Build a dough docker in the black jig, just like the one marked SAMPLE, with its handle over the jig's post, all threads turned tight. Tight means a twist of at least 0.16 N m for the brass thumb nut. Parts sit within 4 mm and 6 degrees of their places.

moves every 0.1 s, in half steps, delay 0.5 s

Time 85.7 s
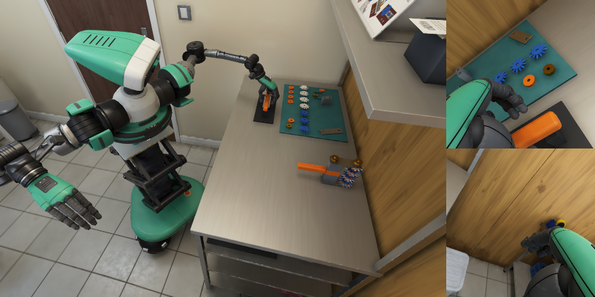C546 R403642325527595485583469453096t515488623i521606624m504606625r487607622l472604602e308653372 L554677513498600495402499521044t515483624i524424626m506424626r490460566l479461559e459634563

Lt500517501i495481501m499523480
Lt500525499i494476499m500530462
Lt501522498i494481497m501520458
Li496490497m501508471
Lm501502490
Lm500500496
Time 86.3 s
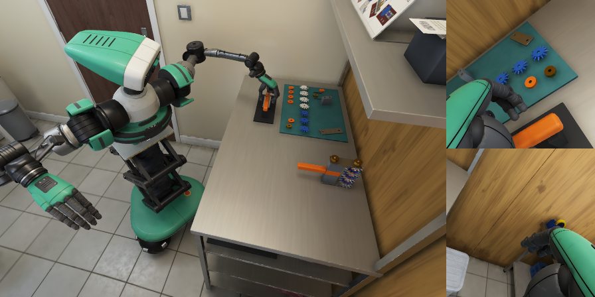C546 R403642325527595485583469453096t515488623i521606624m504606625r487607622l472604602e308653372 L554677513498600495402499521050t515490625i522414627m505436618r490460566l479460559e459634563

Lm500500498
Le497490499
Le494464496
L500500500e492444493
L499502498e492432488
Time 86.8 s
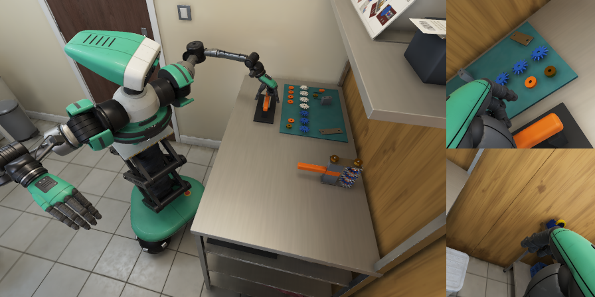C546 R403642325527595485583469453096t515488623i521606624m504606625r487607622l472604602e308653372 L554677513498600495402499521071t516512623i515395624m506457576r490460566l479460559e459634563

Le494430483
Le497432479
L500500500e498434477
Le499434471
L498502501e502436468
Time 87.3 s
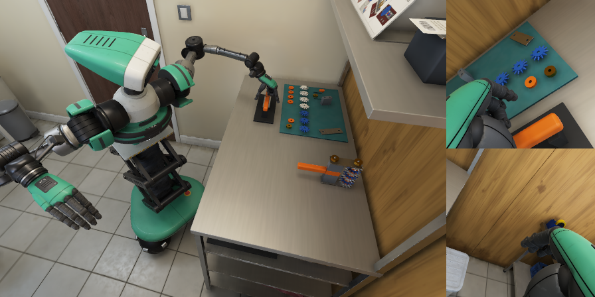C546 R403642325527595485583469453096t515488623i521606624m504606625r487607622l472604602e308654371 L554677513498600496402499521071t515512623i515395624m506456574r490460566l479460559e458624561

L498502501498498501500e503440465
Le505444464
Le507450463
L500500500
hold
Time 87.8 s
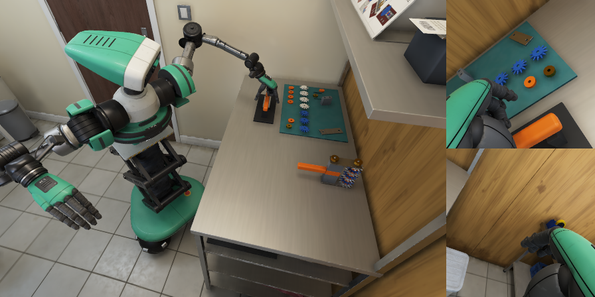C546 R403642325527595485583469453096t515488623i521606624m504606625r487607622l472604602e308654371 L554677513498600496402499522071t515512623i515395624m506456574r490460566l479460559e458606554

hold
hold
L511486495
L524470490t500492502i500502501e512520512
L539450484498498501500t500487501i500508501e521538521
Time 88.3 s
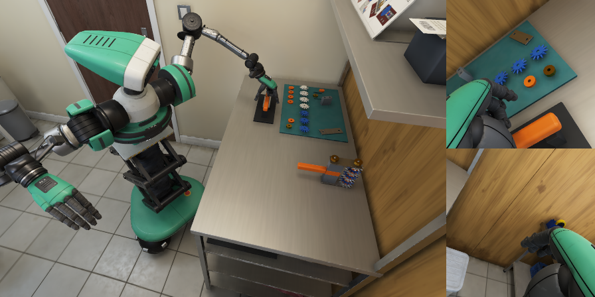C546 R403642325527595485583469453096t515488623i521606624m504606625r487607622l472604602e308654372 L554676513498600495402499521071t515512623i515395624m506456574r490460566l479460559e459596548

L549434481496496500500t500486501i500511501e531534514
L553426481492494502500t500496500i500507501
L550426480490492503500t499497500i499506500
L539440484489492501500t500496500
L526456490491492500500t500489500i500510501m500500498r500500498l500500499
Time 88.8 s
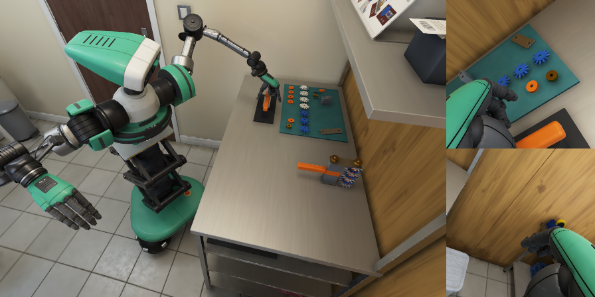C546 R402642325527595485583469453096t515488623i521606624m504606625r487607622l472604602e308654371 L559671511498600495402499520063t516505625i515398625m506456574r490460566l479460559e461600550

L513476496t500499500i501501500m500500499r500500501l500501500
Li500499500m500500501r500500501
Lm500500501r500500501l500500501
Li500499500
hold
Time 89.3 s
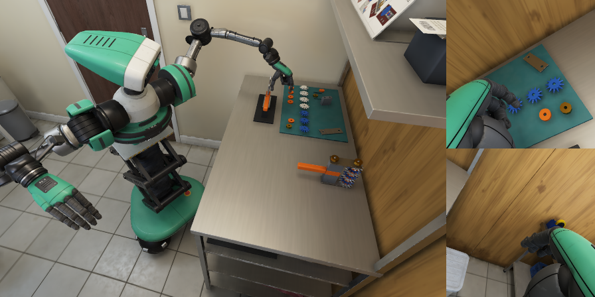C546 R403642325527595485583469453096t515488623i521606624m504606625r487607622l472604602e308654371 L570654507497599487401499514046t515494625i515410626m506456574r490460566l479460559e469603549

B499505500
B497512501
B494522501
B491530502
B489537503
B488543503
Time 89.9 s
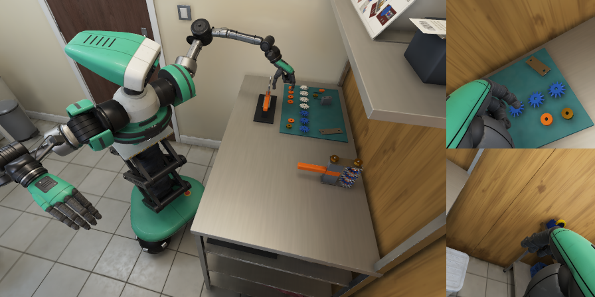C546 R403642325527595485583469453096t515488623i521606624m504606625r487607622l472604602e308654372 L571653507498599486401499513048t515496625i515410626m506456574r490460566l479461560e470603549

B487547503
B486550503
B485550504
B486550503
B487547503
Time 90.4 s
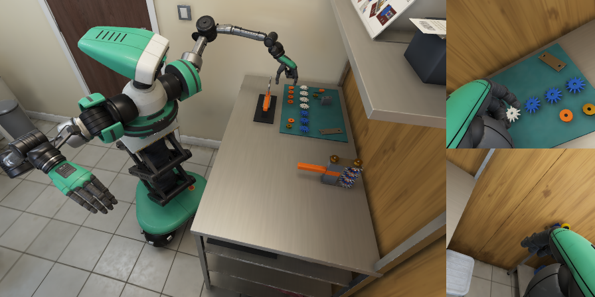C546 R412642340527595485583469454096t515488623i521606624m504606625r487607622l472604602e317654386 L579653523498599486401499512048t515496625i515410626m506456574r490460566l479461560e477603565

B488543503
B489537503
B491530502
B494522501
B496514501
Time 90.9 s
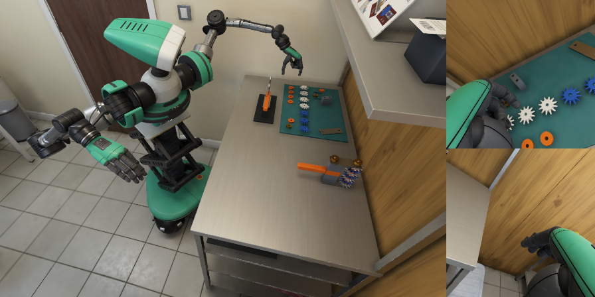C546 R426642365527595485583469455096t515488623i521606624m504606625r487607622l472604602e331654409 L591654549498599486401499511048t515496625i515410626m506456574r490460566l479461560e489603589

hold
hold
hold
hold
hold
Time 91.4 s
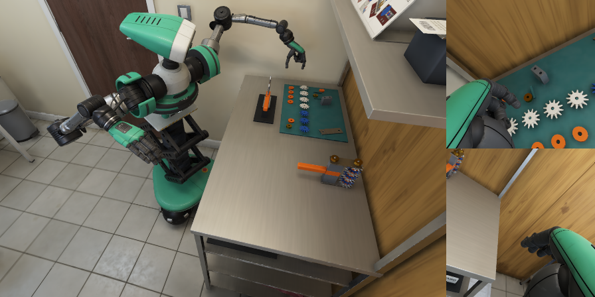C546 R434642378527595485584469455096t515488623i521606624m504606625r487607622l472604602e338654422 L598654564498599486401499511048t515496625i515410626m506456574r490460566l479461560e496603603

hold
Le497482488
Le493458472
L499500498e494444461
Le494444456
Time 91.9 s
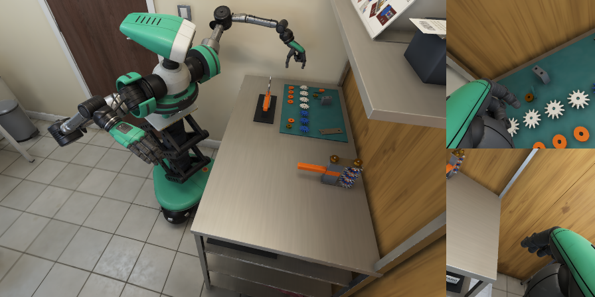C546 R434642378528595486584469455096t515488623i521606624m504606625r487607622l472604602e338654422 L597654564498599486401499511048t515496625i515410626m506456574r490460566l479461560e495603603

L501502502e496450455
L499502503e498454454
Le500458453
L500500500e502468459
Le502484477
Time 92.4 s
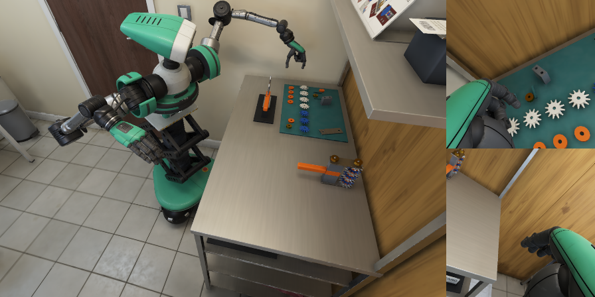C546 R434642378528595486584469455096t515488623i521606624m504606625r487607622l472604602e338654422 L598653564498599486401499511048t515496625i515410626m506456574r490460566l479461560e494593596

hold
hold
hold
hold
L515502495496496502500e514510506
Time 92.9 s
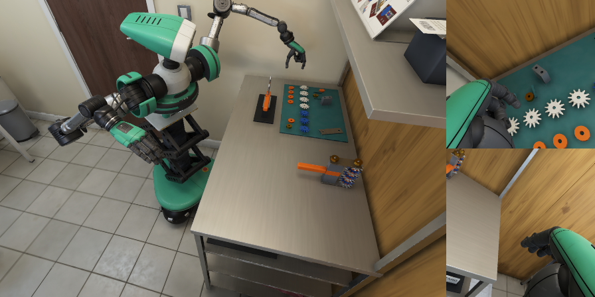C546 R434642378527595486584469455096t515488623i521606624m504606625r487607622l472604602e338654422 L598654564498599487401500511048t515496625i515410626m506456574r490460566l479461560e494584586

L534506488490492503500e532524511
L558514483485486501500e551540518
L575518477482484500500e565554520
L587522473480482501500e576564514
L591526472479480499500
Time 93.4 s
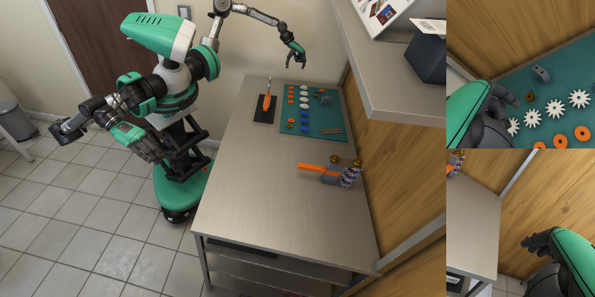C546 R434642378528595486584469455096t515488623i521606624m504606625r487607622l472604602e338654422 L599653564498599486401499510048t515496625i515410626m506456574r490460566l479461560e495585586

L591536472481482498500
L588542471483484497500
L585552474486488498500
L580556477490490498500
L573560480495492498500
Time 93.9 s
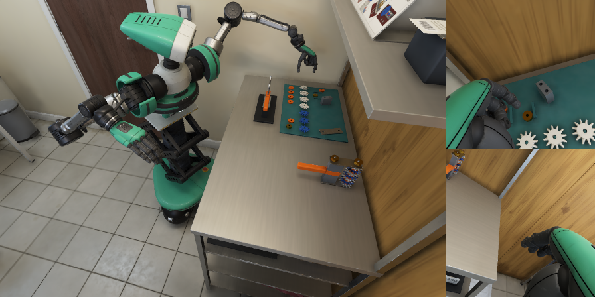C546 R434642378528595486584469455096t515488623i521606624m504606625r487607622l472604602e338654422 L618658557500595470400499496048t515496625i515410626m506456574r490460566l479461560e512599589

L563560483496494497500
L549550487
L536538492
L519520493
hold
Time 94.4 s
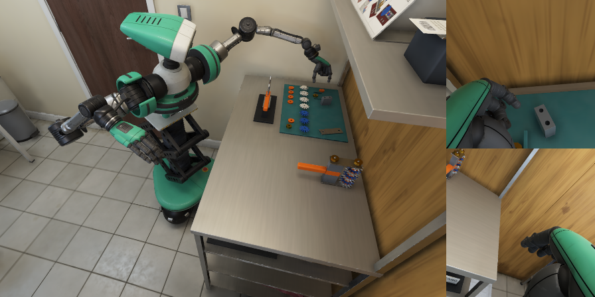C546 R434642378528595485584469455096t515488623i521606624m504606625r487607622l472604602e338654422 L640672549504592460401499487048t515496625i515410626m506456574r490460566l479461560e531615581

hold
hold
hold
hold
L500500500
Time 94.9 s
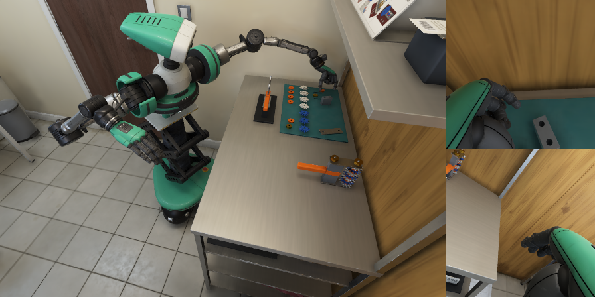C546 R434642378527595486584469455096t515488623i521606624m504606625r487607622l472604602e338654422 L647680547505591460401499486048t515496625i515410626m506456574r490460566l479461560e538623574

L500500500
hold
L499500498
hold
L500500500
L500504496e502510504
L501514484e503514501
L504524476e505516493
L506528471e507510483
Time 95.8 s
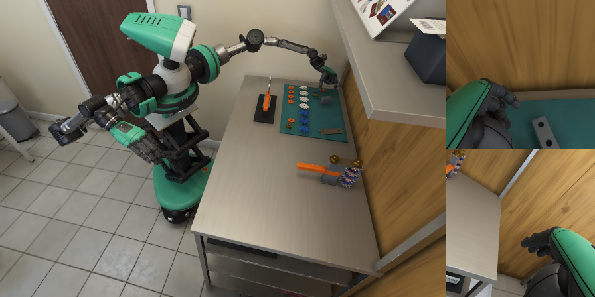C546 R434642378528595486584469455096t515488623i521606624m504606625r487607622l472604602e338654422 L647680547505591460401500486048t515496625i515410626m506456574r490460566l479461560e538623573

L504532476
L502528486499500498500
L500526496
L500526500
L500520500
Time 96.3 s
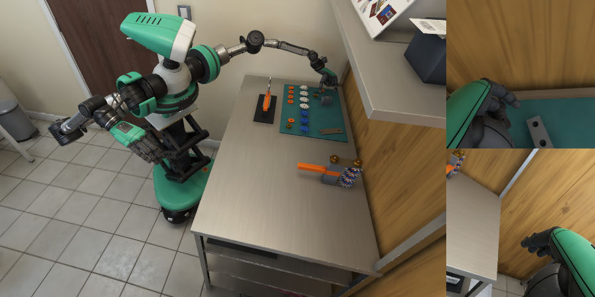C546 R434642378528595485584469455096t515488623i521606624m504606625r487607622l472604602e338654422 L648684543505591460401499486048t515496625i515410626m506456574r490460566l479461560e539626572

hold
L500502500
Lt500499500i500501500
Lt500496500i500504500
hold
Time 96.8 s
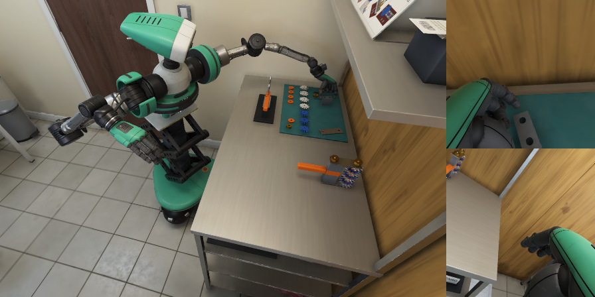C546 R434642378528595486584469455096t515488623i521606624m504606625r487607622l472604602e338654422 L648692540505591459401500486048t515496625i515410626m506456574r490460566l479461560e540629571

Lt500496500i500504500
Lt500496500i500504500
Li500504500
Lt500497500i500504500
Lt500497500i500504500
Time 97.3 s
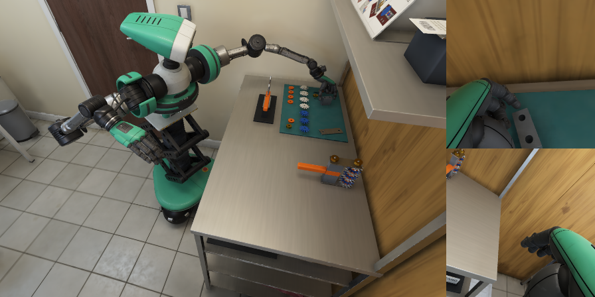C546 R434642378528595486584469455096t515488623i521606624m504606625r487607622l472604602e338654422 L648692540506591459401500486045t515494625i515412626m506456574r490460566l479461560e540629570

Lt500497500i500504500
Lt500497500i500505500
Lt500497500i500505500
Lt500498500i500503500
Lt501491499i501508499m500500498r500500498l500500498
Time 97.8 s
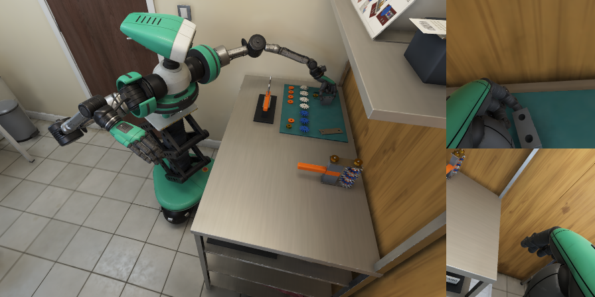C546 R434642378528595486584469455096t515488623i521606624m504606625r487607622l472604602e338654422 L648692540506591459401500486036t515489625i515419626m506456574r490460566l479461560e540629570

Lt501484498i501515497m500500497r500500497l501500497
Lt501483498i501517497m500500497r500500497
Lt501481497i502518497m500500497r500500497l501499497
Li502518497m500500497r500500497
Lm500500497r500500497l500500498
Lm500500497r500500497l500500498
hold
Lm500500497r500499497l500499498
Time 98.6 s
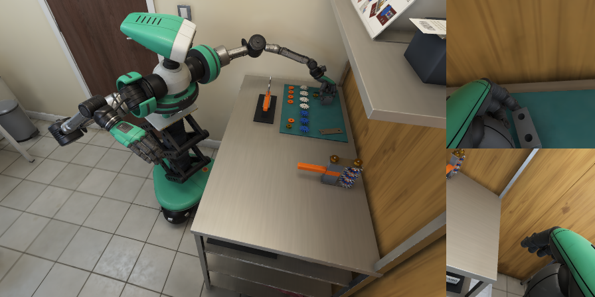C546 R434642378528595486584469455096t515488623i521606624m504606625r487607622l472604602e338654422 L648693540506591459401500486032t515486624i515423625m506456571r490460563l479460556e540629570

hold
L498496501m500500497l500499498
hold
L500498500m500499498r500499499l500499499
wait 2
L491490500500506500500r499499499
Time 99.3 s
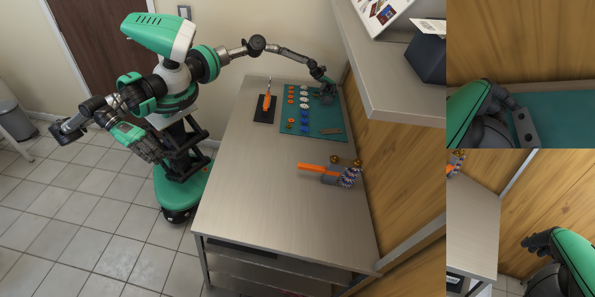C546 R434642378528595486584469455096t515488623i521606624m504606625r487607622l472604602e338654422 L648692540506591459401500486031t515486624i515423625m506456565r490459557l478459552e540629571

L482480500500512500500
L468474498500522500500
L456472497500530500500
L448470494499536498500
L445468496499540498500
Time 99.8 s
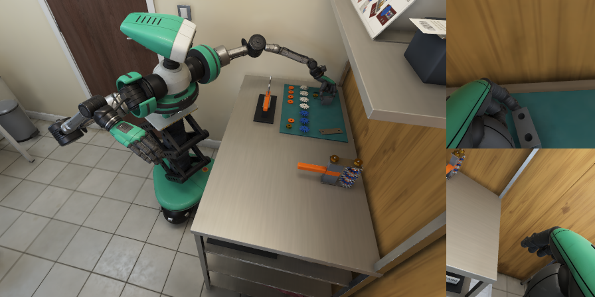C546 R434642378527595486584469455096t515488623i521606624m504606625r487607622l472604602e338654422 L648692540505591459401500488032t515486624i515423625m506455563r490458556l478458551e540629571

L442468495499540498500
L442468495500540500500
L442470495500540500500
L443470497498540501500
L443470497498540501500
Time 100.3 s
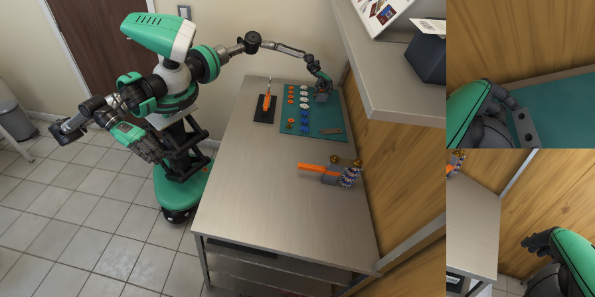C546 R434642378528595486584469455096t515488623i521606624m504606625r487607622l472604602e338654422 L636685539495591460401500514032t515486624i515423625m506455563r490458556l478458551e534629583

L443468497500540500500
L443468497500540500500
L441470497500540500500
L440470496500540500500
L440470496500540500500
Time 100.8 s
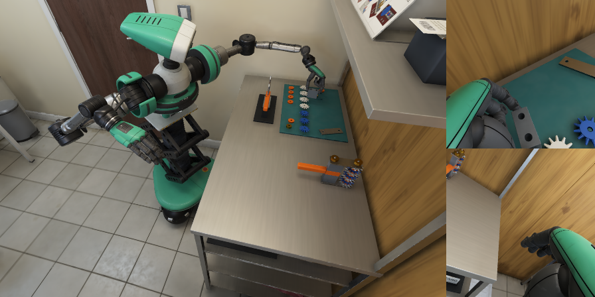C546 R434642378528595486584469455096t515488623i521606624m504606625r487607622l472604602e338654422 L621678538481591464412501547032t515486624i515423625m506455563r490458556l478458551e529636591

L443470497500540500500
L443470497501540502500
L440470496501540502500
L440470496500540500500
L443470497500538500500t500482497r500499500
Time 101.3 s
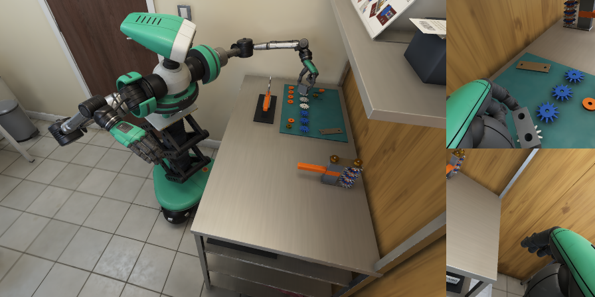C546 R434642378528595486584469455096t515488623i521606624m504606625r487607622l472604602e338654422 L606670537471592473434501575032t515486624i515423625m506455563r490458556l478458551e527641593

L442468495501538502500
L440470496501540502500
L440470496500540500500
L442470495498538501500
L443470497498538501500
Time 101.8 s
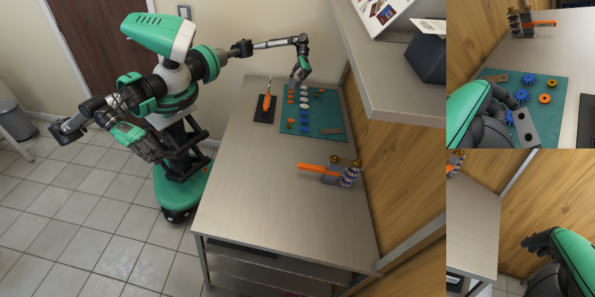C546 R434642378527595486584469455096t515488623i521606624m504606625r487607622l472604602e338654422 L591662536463592485464501593032t515486624i515423625m506455563r490458556l478458551e527642594

L443472497500538500500
L446472495500536500500
L458478496501528502500
L470484497501520502500
L484492499
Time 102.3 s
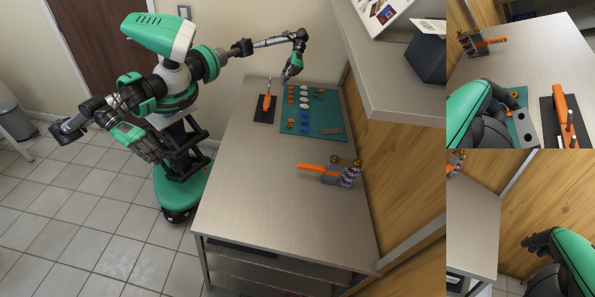C546 R434642378527595486584469455096t515488623i521606624m504606625r487607622l472604602e338654422 L576655535460592499498501600032t514486624i515423625m506455563r490457556l478458551e527640594

L494496501500504500500
hold
hold
L486506498504498503500
L471512496507498505500
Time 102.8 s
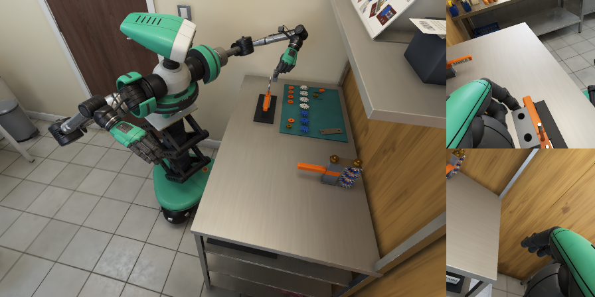C546 R434642378528595486584469455096t515488623i521606624m504606625r487607622l472604602e338654422 L566650534461592508520500598032t514486624i515423625m506455563r490457556l478458551e527638593

L471514496505498506500
L481512498
L491512500501500502500
L496512502
L500514500
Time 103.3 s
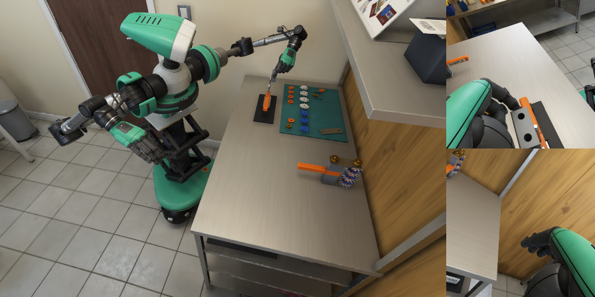C546 R434642378528595486584469455096t515488623i521606624m504606625r487607622l472604602e338654422 L563651534459591510520498598032t514486624i515423625m506455563r490457556l478458551e527641594

L500512500
L500508500
hold
hold
hold
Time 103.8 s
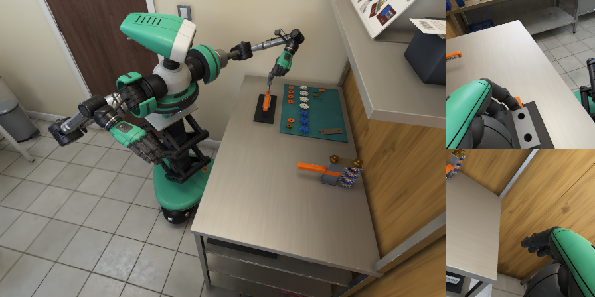C546 R434642378528595486584469455096t515488623i521606624m504606625r487607622l472604602e338654422 L560655534457590511520497598032t514486624i515423625m506455563r490457556l478458551e526646594

L500510500
L500520500
L501522502
L501516502
L498512501
L498512501t502482498
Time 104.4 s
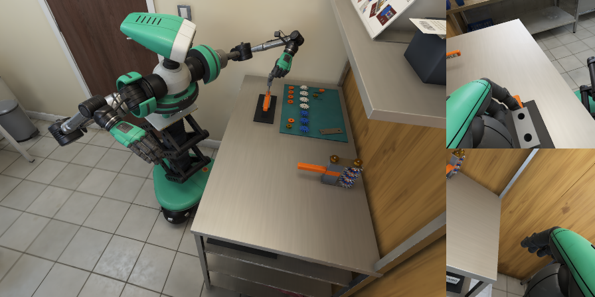C546 R434642378528595486584469455096t515488623i521606624m504606625r487607622l472604602e338654422 L560657534457590511520497598032t514486624i515423625m506455563r490457556l478458551e526647594

L500512500
L500512500
hold
hold
hold
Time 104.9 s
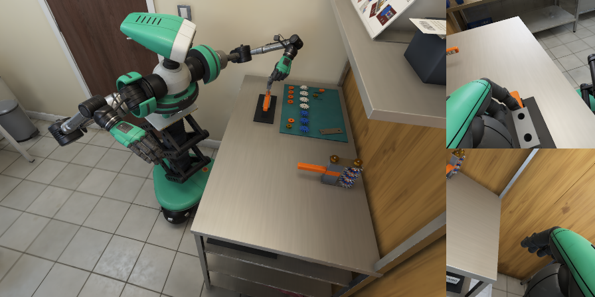C546 R434642378528595486584469455096t515488623i521606624m504606625r487607622l472604602e338654422 L560661534457590511520497598032t514486624i515422625m506455563r490457556l478458551e525651594

L500488500
L500476500
L500470500
L500470500
L500470500
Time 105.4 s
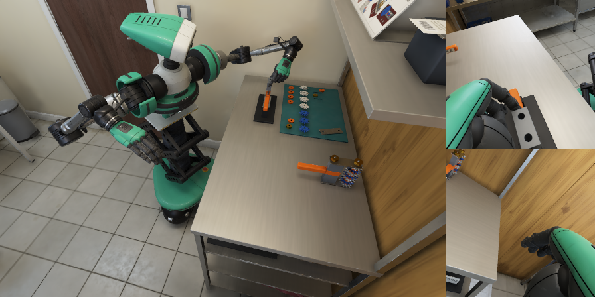C546 R434642378528595486584469455096t515488623i521606624m504606625r487607622l472604602e338654422 L560663534457590511520497598032t515486625i515423625m506455563r490457556l478458551e525652594

L500472500
L503472501
L507474501499500498500
L521478503496502495500
L533484504493502495500
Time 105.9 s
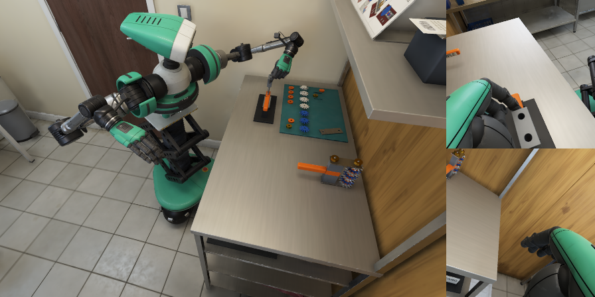C546 R434642378528595486584469455096t515488623i521606624m504606625r487607622l472604602e338654422 L560656534457590511520497598032t515486625i515423625m506455563r490457556l478458551e526647594

L526490503
hold
L500500500499500498500
hold
hold
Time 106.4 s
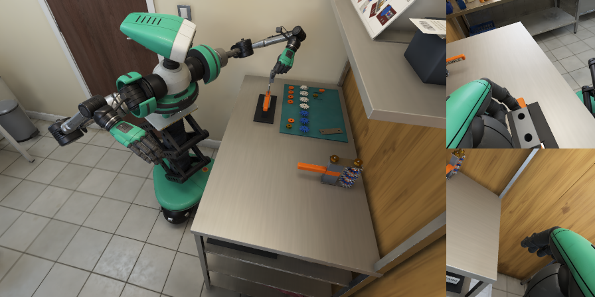C546 R434642378528595486584469455096t515488623i521606624m504606625r487607622l472604602e338654422 L565650535460591509521499598032t515486625i515423625m506455563r490457556l478458551e527639593

L483506497504500503500
L469510495506500504500
L471512496506500504500
L481512498
L491512500
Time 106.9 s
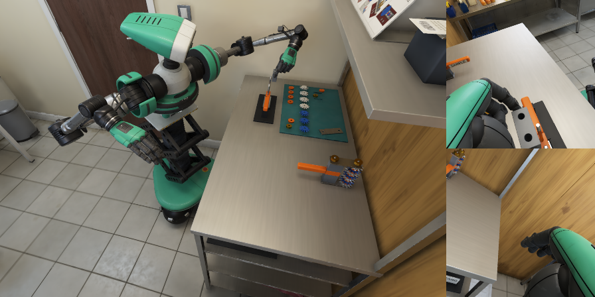C546 R434642378528595486584469455096t515488623i521606624m504606625r487607622l472604602e338654422 L566650535461592508521500598032t515486625i515423625m506455563r490457556l478458551e527638593

L497512499
L500514500501500502500
L500514500
L500508500
L500502500
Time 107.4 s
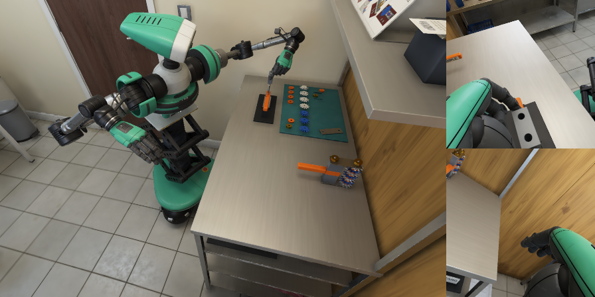C546 R434642378528595486584469455096t515488623i521606624m504606625r487607622l472604602e338654422 L560653534459590511521497598032t515486625i515423625m506455563r490457556l478458551e527645594

hold
hold
L500510500
L500520500
L500522500
